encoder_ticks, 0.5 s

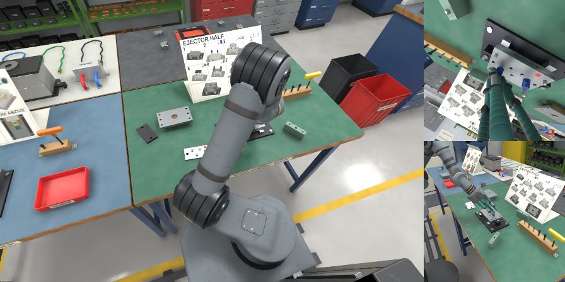R joints -50 103 34 120 113 22 -58, 521 -225 96, 56 -28 -78, -70 34 -63, 23. Torso joints 775. Base. Camera 9 146 748, 54 -18 -82, -31 -95 0
1482,3225,2440,3408,3335,2303,1387,23,775,0,0,2048

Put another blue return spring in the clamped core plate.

1455,3248,2466,3391,3367,2304,1356,14,775,0,0,2048
